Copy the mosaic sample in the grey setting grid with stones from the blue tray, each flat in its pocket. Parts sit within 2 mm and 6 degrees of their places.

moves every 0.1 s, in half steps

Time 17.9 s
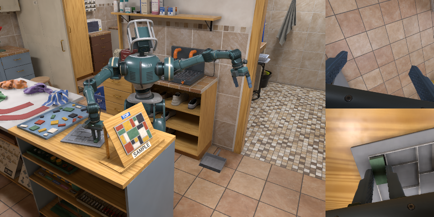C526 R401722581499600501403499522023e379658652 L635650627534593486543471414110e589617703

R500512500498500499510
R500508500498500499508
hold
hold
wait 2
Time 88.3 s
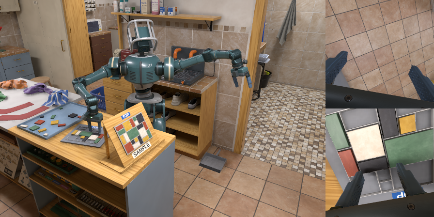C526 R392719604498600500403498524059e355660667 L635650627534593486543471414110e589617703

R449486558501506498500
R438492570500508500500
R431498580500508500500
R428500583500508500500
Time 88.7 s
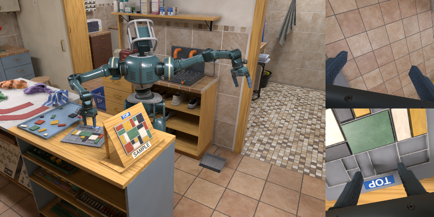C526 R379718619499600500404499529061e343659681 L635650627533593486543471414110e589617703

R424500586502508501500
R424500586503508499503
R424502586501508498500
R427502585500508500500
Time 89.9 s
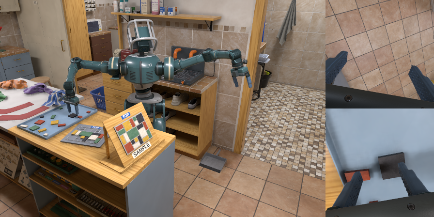C526 R334719669499600501410499544064e331642740 L635650627534593485543471414110e589617703

R471510533
R482506520500504500500
R491504509
R496502503
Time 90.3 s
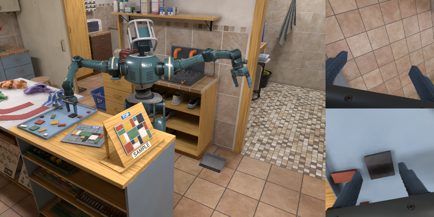C526 R331720673500600501412500547064e332641744 L635650627534593486543471414110e589617703

hold
hold
R500512500
R500524500
R500526500
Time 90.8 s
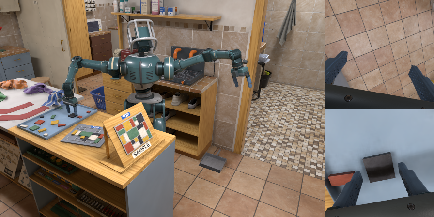C526 R331723673500600501412499547064e332641743 L635650627534593486543471414110e589617703

R500520500
R500512500
R500506500
hold
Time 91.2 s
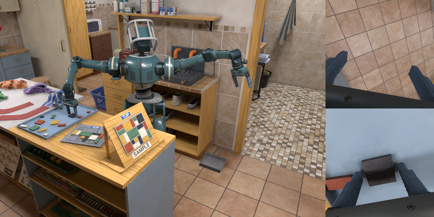C526 R331726673500600501412499547064e331641742 L635650627534593486543471414110e589617703

R502502501
R502502501500500500482
R500500500
hold
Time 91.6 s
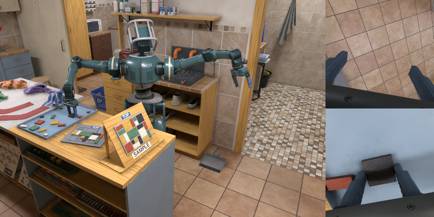C526 R331726673500600501412499547051e331641742 L635650627534593486543471414110e589617703

hold
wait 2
R500492500
R504482497
R511468492
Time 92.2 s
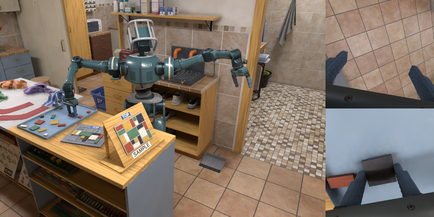C526 R331724673500600501411499547051e331641742 L635650627534593486543471414110e589617703

R522462482
R541464464502498501500
R560472449502494501500
R572484437500494500500
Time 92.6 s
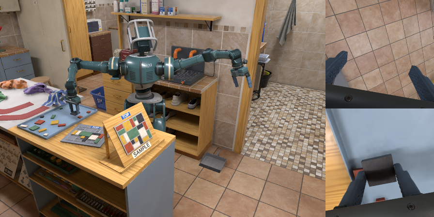C526 R341717664499600501410499544051e330643737 L635650627534593486543471414110e589617703

R579492431500494500500
R582498428500492500500
R582500428500492500500
R582500428498492499500
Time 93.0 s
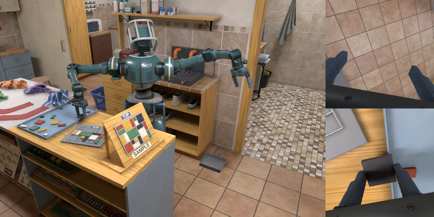C526 R358716649499600501408499540051e329649720 L635650627534593486543471414110e589617703

R582500428498492499500
R582500428500492500500e524528398
R581500428500492500500e530522399
R582498426498492499500e539518399
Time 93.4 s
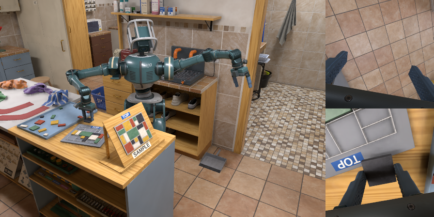C526 R375716634499600501406499534051e333655699 L635650627534593486543471414110e589617703

R582500428498492499500
R582500428500492500500
R582500430500492500500
R576502432498492499500
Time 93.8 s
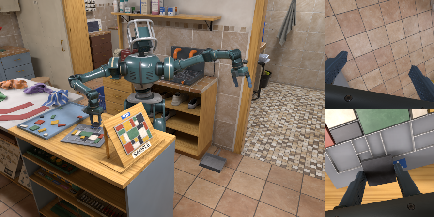C526 R390716621499600501405499530051e344659679 L635650627534593486543471414110e589617703

R568506439498492499500
R554510452500492500500
R540510466499494502500
R525510479497496501500
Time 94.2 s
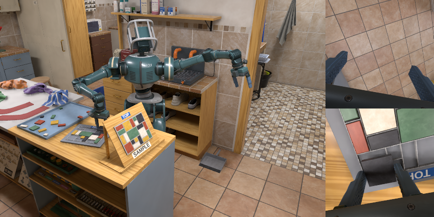C526 R403718610498600501403498524051e355661668 L635650627534593486543471414110e589617703

R515506487498496499500
hold
hold
hold
R500508500
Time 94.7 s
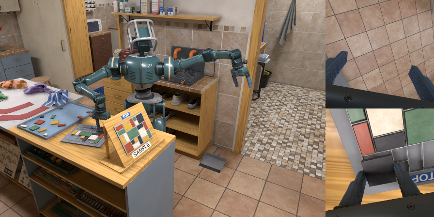C526 R404719609499600500403499523051e356662667 L635650627534593486543471414110e589617703

R500514500
R500516500
R500514500
R500512500
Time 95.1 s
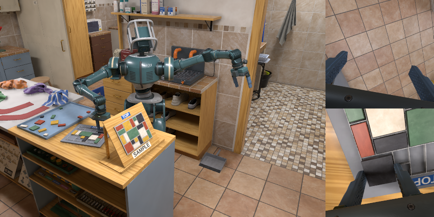C526 R404722609499600500403499523051e357663667 L635650627534593486543471414110e589617703

R500512500500500500510
R498508499500500500508
hold
hold
